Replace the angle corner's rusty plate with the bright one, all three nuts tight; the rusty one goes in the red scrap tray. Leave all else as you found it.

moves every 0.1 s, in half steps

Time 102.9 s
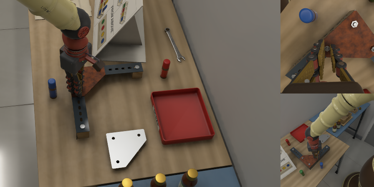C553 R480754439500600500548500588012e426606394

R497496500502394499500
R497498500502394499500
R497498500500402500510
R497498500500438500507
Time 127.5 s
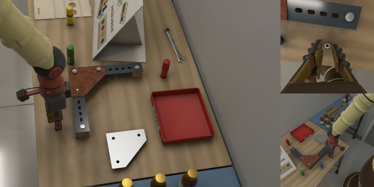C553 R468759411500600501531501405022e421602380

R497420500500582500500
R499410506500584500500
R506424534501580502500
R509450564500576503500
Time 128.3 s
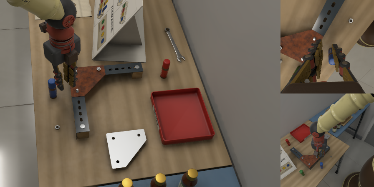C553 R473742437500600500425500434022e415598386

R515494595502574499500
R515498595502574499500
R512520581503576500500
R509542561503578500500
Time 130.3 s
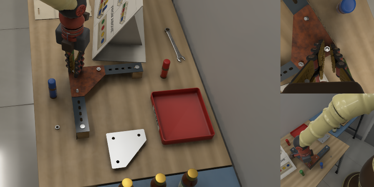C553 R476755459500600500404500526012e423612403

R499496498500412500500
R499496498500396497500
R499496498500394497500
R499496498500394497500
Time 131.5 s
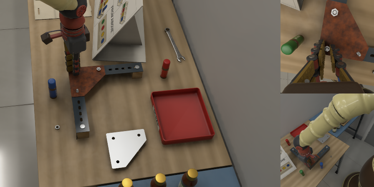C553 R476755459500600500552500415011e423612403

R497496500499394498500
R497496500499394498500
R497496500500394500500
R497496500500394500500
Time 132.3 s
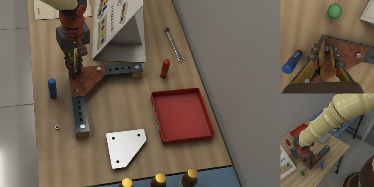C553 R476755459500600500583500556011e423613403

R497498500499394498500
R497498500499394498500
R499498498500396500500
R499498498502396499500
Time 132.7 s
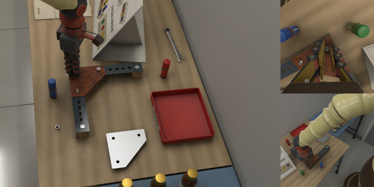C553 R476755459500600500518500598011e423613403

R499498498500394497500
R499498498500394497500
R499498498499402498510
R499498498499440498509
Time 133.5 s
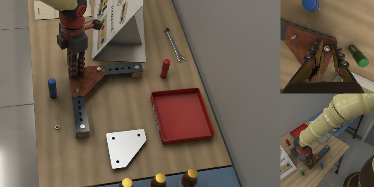C553 R476755459500600501444500583020e423613403

R496496498500508500500
R497496500500546500500
R499496498500584500500
R499496498500602500500
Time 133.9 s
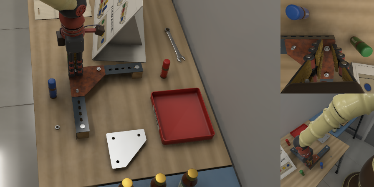C553 R476755459500600500483500599020e423613403

R499496498501604502500
R497496500501604502500
R498496497500606500500
R498496497500606500500
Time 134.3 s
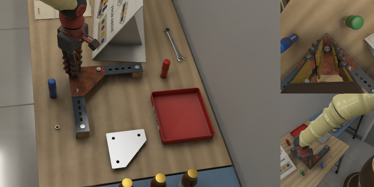C553 R476755459500600500559500581020e423613403

R497496500501604502500
R497496500501604502500
R499496498500604500500
R499496498500604500500
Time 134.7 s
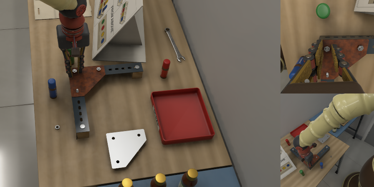C553 R476755459500600500599500515020e423613403

R497496500501606502500
R498496497501606502500
R498496497500604500500
R499496498500604500500
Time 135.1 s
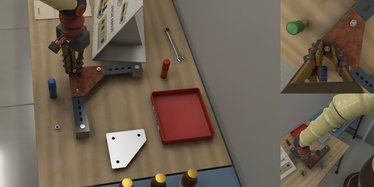C553 R476755459500600500579500439020e423613403

R497496500501604502500
R497496500501604502500
R498496497500606500500
R498496497500606500500
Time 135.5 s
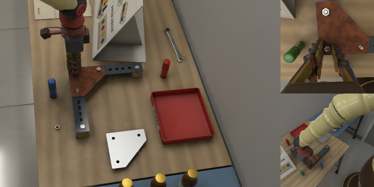C553 R476755459500600500512500401020e423613403

R497498500501604502500
R497496500501604502500
R499496498500604500500
R498496497500604500500
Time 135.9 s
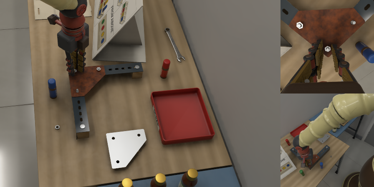C553 R476755459500600500437500422020e423613403

R496496498500606500500
R497496500502606499500
R497496500502598499480
R498496497501566502500
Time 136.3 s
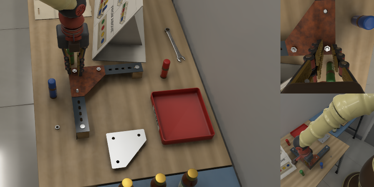C553 R476755459500600500401500485020e423613403

R499496498501530502500
R499496498500510500500
hold
hold
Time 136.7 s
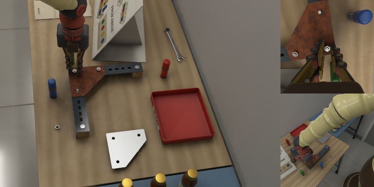C553 R476755459500600500400500493012e423613403

hold
hold
hold
hold
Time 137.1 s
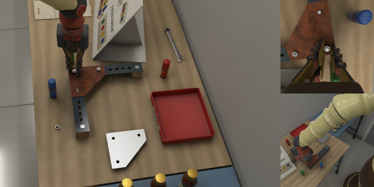C553 R476755459500600500400500493011e423613403

R500496500502456499500
R500496500500410497500
R500496500500394497500
R500496500500394497500
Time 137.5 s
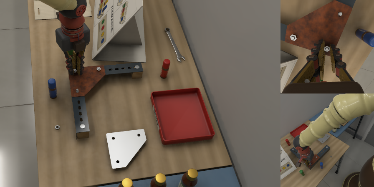C553 R476755459500600500417500444011e423613403

R500496500500394497500
R500496500500392497500
R498496501499392498500
R498496501499392498500
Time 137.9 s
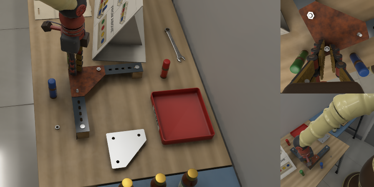C553 R476755459500600500493500400011e423613403

R498496501502392499500
R498496501502394499500
R498496501500394497500
R498496501500392497500
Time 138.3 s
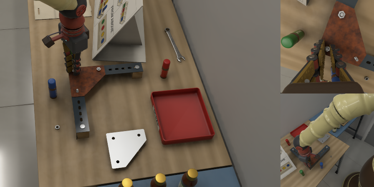C553 R476755459500600500567500426011e423613403

R498496501499392498500
R497496500499394498500
R497496500500394500500
R497496500500392500500
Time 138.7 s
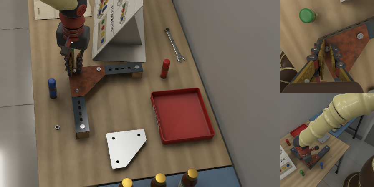C553 R476755459500600500600500498011e423613403

R497496500500392497500
R497496500500394497500
R497496500500394500500
R497496500500394500500
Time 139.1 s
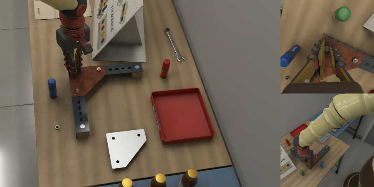C553 R476755459500600500571500571011e423613403

R497496500500394497500
R497496500500394497500
R497496500499394498500
R499496498500396500500
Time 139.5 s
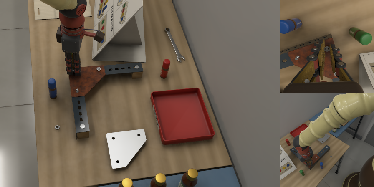C553 R476755459500600500498500600011e423613403

R499496498500396500500
R499496498500402497510
R499496498500438497509
R499496498500478500500
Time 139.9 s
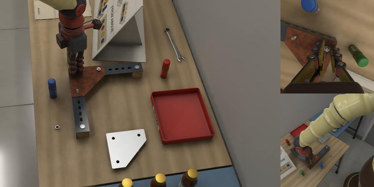C553 R476755459500600500444500583011e422613403

hold
hold
hold
R496496498502508499500
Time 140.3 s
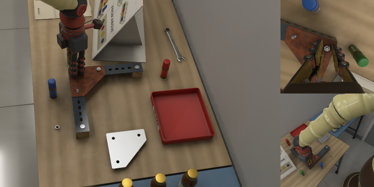C553 R476755459500600500444500583020e423613403

R497496500502544499500
R499496498500584500500
R499496498500602500500
R496496498501604502500
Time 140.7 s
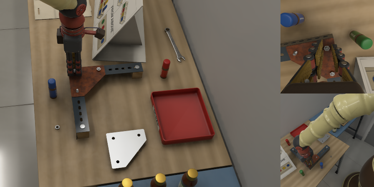C553 R476754459500600500503500600020e422613403

R496496498501604502500
R498496497500604500500
R499498498500606500500
R497498500501606502500
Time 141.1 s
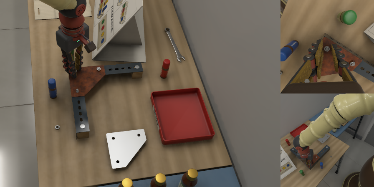C553 R476755459500600500574499567020e422613402

R497496500501604502500
R499496498500604500500
R499496498500604500500
R496496498501604502500
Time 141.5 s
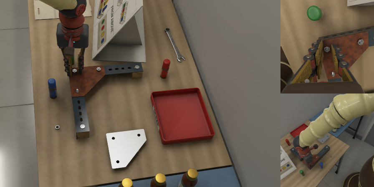C553 R476755459500600500600500505020e422613403

R498496497501606502500
R499496498500606500500
R499496498500604500500
R497496500501604502500
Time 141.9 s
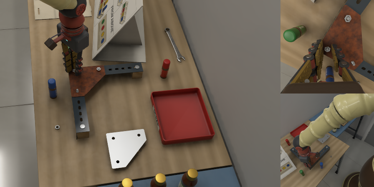C553 R476754459500600500566500425020e422613403

R497496500501606502500
R499496498500606500500
R498496497500604500500
R496496498501604502500
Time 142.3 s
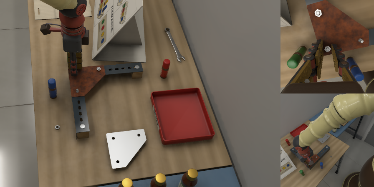C553 R476754459500600500492500400020e422613403

R497496500503604500500
R499496498500604500500
R498496497500604500500
R497496500500606500500
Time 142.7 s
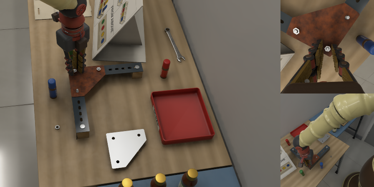C553 R476754459500600500423500436020e422613403

R497496500501606502500
R499496498503598500480
R498496497500566500500
R496496498500530500500
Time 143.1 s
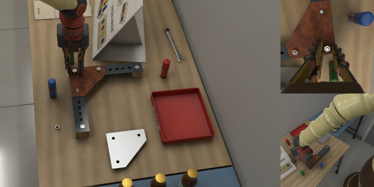C553 R476754459500600500400500491020e422613402

R497496500500510500500
hold
hold
hold
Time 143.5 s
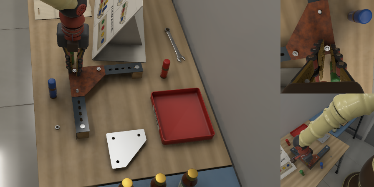C553 R476754459500600500400500493013e422613402

hold
hold
R499496498502454499500
R499496498500410497500
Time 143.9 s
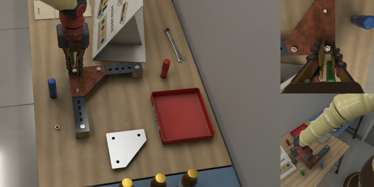C553 R476754459500600501405500470012e422613402

R499496498499396498500
R499496498499394498500
R499496498499394498500
R499496498499394498500
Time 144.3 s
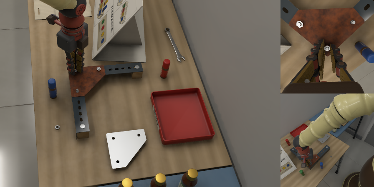C553 R476754459500600500456500410012e422613402

R500496500500394500500
R500496500502394499500
R500496500500394497500
R500496500500396497500
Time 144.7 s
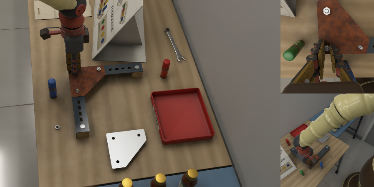C553 R476754459500600500534500406012e422613402

R500496500499396498500
R500496500499394498500
R500496500502394499500
R498496501502394499500
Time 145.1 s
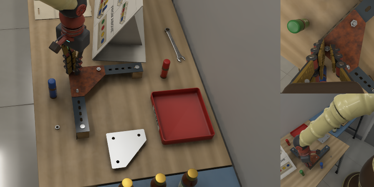C553 R476754459500600500586500450012e422613402

R498496501500394497500
R498496501500394497500
R498496501500394497500
R498496501499394498500
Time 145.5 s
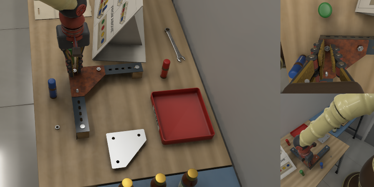C553 R476754459500600500596500528012e422613402

R498496501499394498500
R498496501502394499500
R497496500502394499500
R497496500502394499500
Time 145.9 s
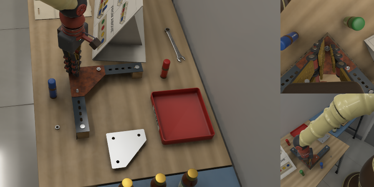C553 R476754459500600500546500589012e422613402

R497496500499394498500
R497496500499394498500
R497496500502394499500
R497496500502402499510
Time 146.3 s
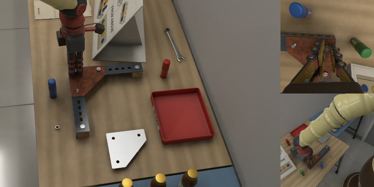C553 R476754459500600500459500591012e422613402

R497496500500440500508
R497496500500480500500
hold
hold
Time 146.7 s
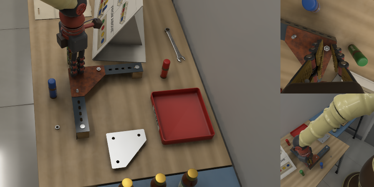C553 R476754459500600500444500583020e422613402

R498498497500500500500
R498496497500506500500
R498496497500544500500
R499496498500584500500
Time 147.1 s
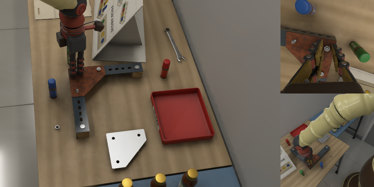C553 R476754459500600500464500593020e422613402

R497496500500602500500
R497496500502604499500
R498496497503604500500
R498496497501606502500
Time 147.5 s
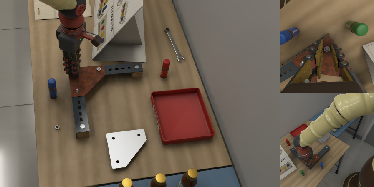C553 R476754459500600501542499591020e422613402

R499496498500606500500
R497498500500604500500
R497498500501604502500
R499496498501604502500
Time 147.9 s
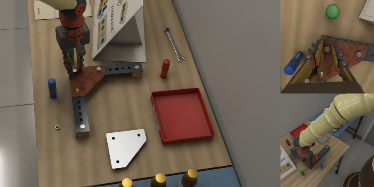C553 R476754459500600500590500543020e422613402

R499496498500606500500
R498496497500606500500
R496496498501604502500
R497496500501604502500
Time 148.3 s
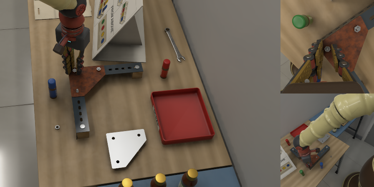C553 R476754459500600500590500456020e422613402

R499496498500604500500
R499496498500604500500
R496496498501606502500
R496496498501606502500
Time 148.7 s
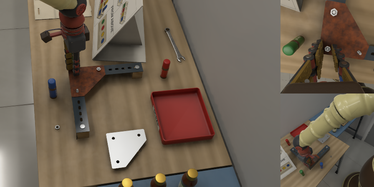C553 R476754459500600500540500409020e422613402

R498496497500604500500
R499496498500604500500
R497496500501604502500
R497496500503604500500
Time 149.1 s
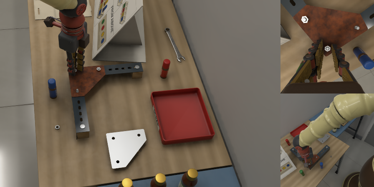C553 R476754459500600500463500407020e422613402

R499496498500606500500
R498496497500606500500
R497496500500604500500
R496496498501598502480
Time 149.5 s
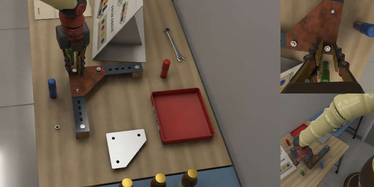C553 R476754459500600500404500470020e422613402

R499496498500566500500
R499498498500530500500
R497498500502510499500
hold
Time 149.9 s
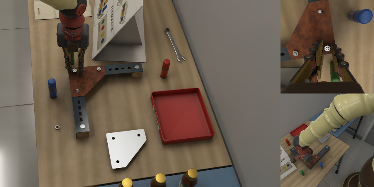C553 R476754459500600500400500493019e422613402

hold
hold
hold
hold
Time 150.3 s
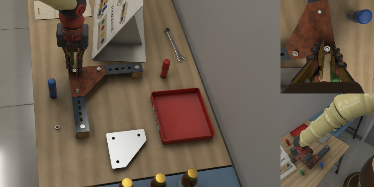C553 R476754459500600501400500493012e422613402

hold
R499494498
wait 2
R499492498500456500500
R499492498499410498500
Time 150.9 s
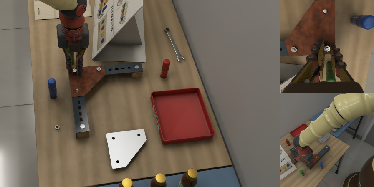C553 R476754459500600500405500470012e422613402

R499492498499396498500
R499492498500394497500
R500492500500394497500
R500492500499394498500
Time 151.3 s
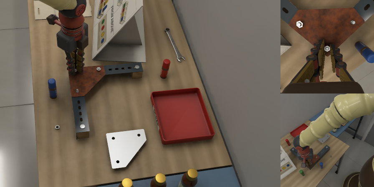C553 R476754459500600500447500415012e422613402

R500492500499394498500
R500492500500394497500
R500492500502394499500
R500492500500394500500
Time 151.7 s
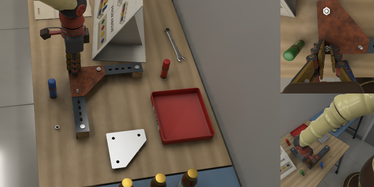C553 R476754459500600500524500403012e422613402

R500492500500394497500
R500492500500394497500
R500492500500394497500
R498492501500394497500
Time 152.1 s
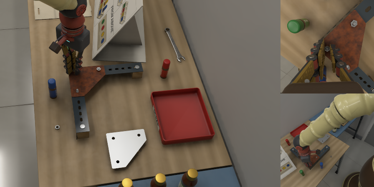C553 R476754459500600500591500459012e422613402

R498492501500394497500
R498492501499394498500
R498492501499396498500
R498492501502394499500
